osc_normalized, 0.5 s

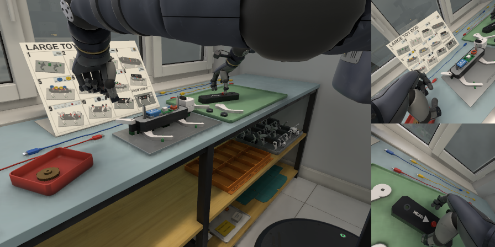R 491 -392 774, 0 0 -100, 69 -72 0, 72, tips 15 3 124, 24 90 126, 6 90 125, -10 40 66, -21 39 59. L 651 226 871, -11 -13 -99, -76 65 0, 12, tips 18 -28 107, 18 -66 108, 7 -43 74, -10 -40 66, -21 -39 60. Base. Camera 337 670 1024, 27 -89 -37, -96 -29 2

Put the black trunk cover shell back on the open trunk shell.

[0.006, -0.003, -0.168, -0.007, -0.008, -0.007, -0.49, 0.000, 0.000, 0.000, 0.000, 0.000, 0.000, 0.000, 0.000, 0.000, 0.000, 0.000, 0.000, 0.000, 0.000, 0.000, 0.000, 0.000, 0.000, 0.000, 0.000, 0.000, 0.75, 0.000, 0.000, 0.000, 0.000, 0.000, 0.000, 0.000, 0.000, 0.000, 0.000, 0.000, 0.000, 0.000, 0.000, 0.000, 0.000, 0.000, 0.000]
